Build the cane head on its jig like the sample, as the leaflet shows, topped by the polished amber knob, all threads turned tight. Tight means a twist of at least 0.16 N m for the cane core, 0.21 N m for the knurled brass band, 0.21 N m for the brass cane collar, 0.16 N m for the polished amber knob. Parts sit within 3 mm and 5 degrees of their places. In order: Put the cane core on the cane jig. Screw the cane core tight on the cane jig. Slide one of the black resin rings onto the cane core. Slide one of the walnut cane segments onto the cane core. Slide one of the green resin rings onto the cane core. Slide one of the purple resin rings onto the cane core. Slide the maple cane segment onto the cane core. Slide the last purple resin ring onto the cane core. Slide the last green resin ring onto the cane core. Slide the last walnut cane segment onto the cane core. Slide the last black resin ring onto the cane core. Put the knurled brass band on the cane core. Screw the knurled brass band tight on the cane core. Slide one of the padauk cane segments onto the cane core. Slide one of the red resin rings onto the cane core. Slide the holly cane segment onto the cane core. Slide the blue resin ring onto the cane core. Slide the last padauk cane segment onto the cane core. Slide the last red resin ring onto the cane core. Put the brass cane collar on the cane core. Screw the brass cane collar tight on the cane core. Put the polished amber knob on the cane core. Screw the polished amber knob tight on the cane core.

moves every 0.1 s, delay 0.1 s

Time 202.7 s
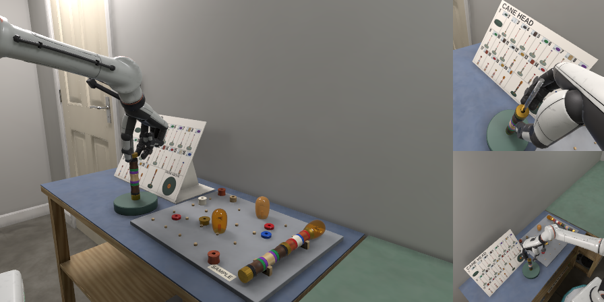C514 R427561493475597508535501594036t522537676i534595678m509595677r486557592l470556583e373485374

R497498503501463501500
R497499502500460501500
R498499502500459502500
R499499503500457502500
R500499503499459502500
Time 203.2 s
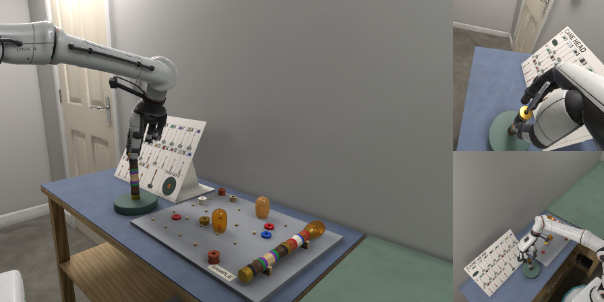C514 R425560494477597491464500593039t521536676i534597678m509597678r486557594l470556585e389490393

R499500502499462502500
R498500501499469502500
R498499501498479502500
R499499500498489501500
R499500499499496501500
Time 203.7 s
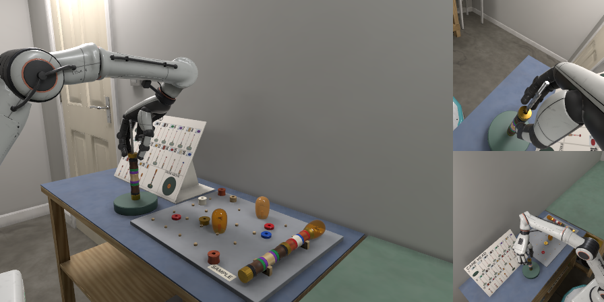C514 R425560495487597480416500555039t521536676i534597678m509597678r486557594l470556585e402502412

hold
R500499499
Rt500502500i500498500m500497500
R500499498t500504500i500496500m500496500
R499499497500501500500i500496500m500496500
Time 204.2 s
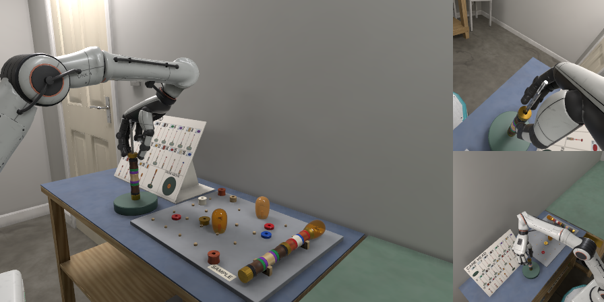C514 R425560495487597478414500552038t521537676i534596678m509596678r486557594l470556585e402503414

Rt500503500i500496500m500496500
R500499498500502500500t500503500i500496500m500496500
R500499499500503500500i500496500m500496500
R500499499500504500500t500503500i500496500m500496500
R500499498500510500500t500503500i500501500m500501500
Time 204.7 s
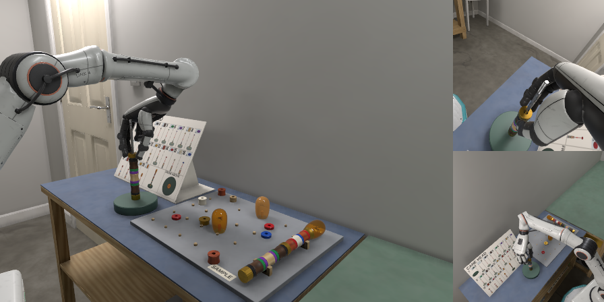C514 R425561495486597478416500554027t522542676i534590678m509590678r486557594l470556585e402502413

R501499497500518500500t500503500
R501499496500528499500t500501499i499498499m500498499
R500499495501537499500t501507498i499494499m500494498r500500497l501500497
R499498495502541499500t501512497i499491499m500492498r500500496l501500496
R500499495502542499500t501513497i499493499m499492498r500500496
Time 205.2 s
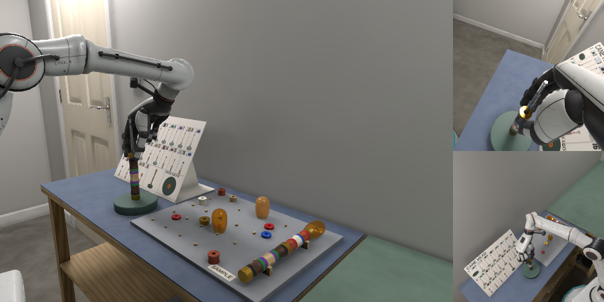C514 R425561494478596484446501584023t521544676i533589678m509589678r486557593l470556584e395494400

R500499495501542498500r500500496l501501496
R499499495501540498500i499494498r500500496
R498499495501536498500m500492497r500501496l501501497
R498500496501533498500r500501496l500501497
R498500496500530498500
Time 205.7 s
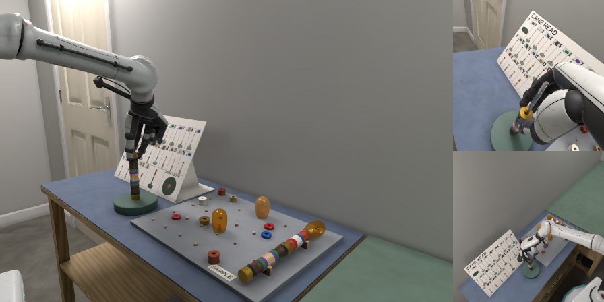C514 R425560494473596504518501598021t521546676i534587678m508588678r486557587l470557578e376485379

R498500496500527498500r500501496l500501497
R498500497500524498500
R498500497500522498500r499501497l500501497
R498500497499521499500
R498500498499520499500r499502498l500501498
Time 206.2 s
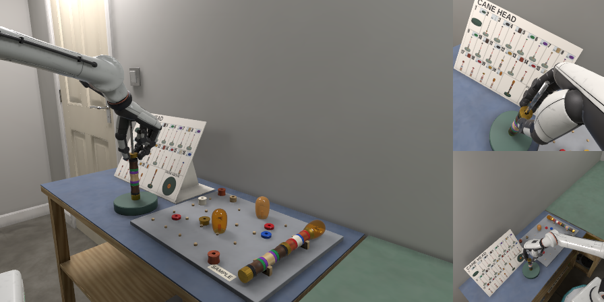C514 R425560494479596517564500577021t521546676i534588678m509588678r486558582l470558574e367485367

R499500498499521499500
R498500498499522499500
R498500498499523499500i499493498r500502499
R498500498499525499500
R498500499499530499500
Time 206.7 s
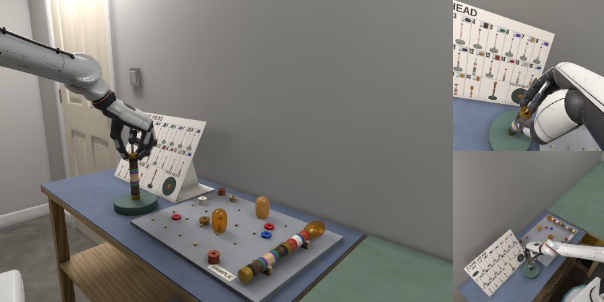C514 R424561494488596523589500545021t522546676i534588678m509588678r486560580l469559572e367485364

R498499499500534500500
R498499499499537500500
R498499500499539500500
R498499501499539500500
R498498501499540500500
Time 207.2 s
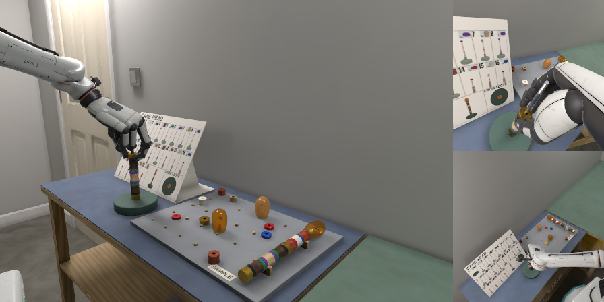C514 R424561494505596527598501481021t522545676i534587678m509587678r486561579l469559572e371485377

R498498502498541500500
R499498502498539500500
R499499502499533501500
R500499501500525501500
R500499500500514501500
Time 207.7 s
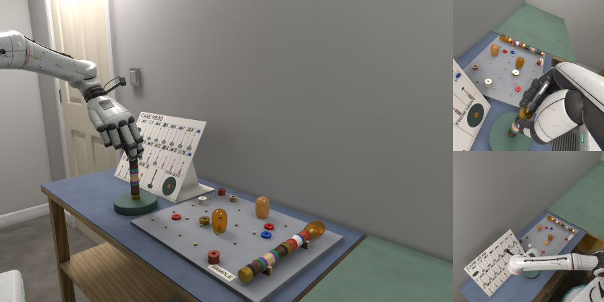C514 R424561494521596516560500420021t521545676i534587678m509587678r486561579l469559572e374492405

hold
hold
Rt502511497i499495499m500494498
R500498499500499500500t501505499i500498499m500498499
R500498499500498500500t500499500i500501500m500501500
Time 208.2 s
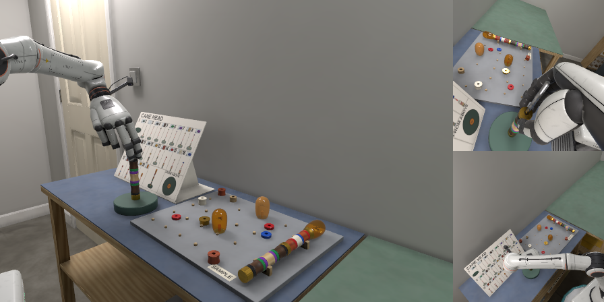C514 R424561494522597513549500413021t521545676i534587678m509587678r486561579l469559572e375494410

R500499499500498500500t500499500i500501500m500501500
R500499499500496500500t500498500i500502500m500502500
R500499499500492500500t500498500i500502500m500502500
R500499498500486500500t500495500i500505500m500505500r500500501l500500501
R501499497500479500500t501494500i500507500m500508500r500499502l500499502
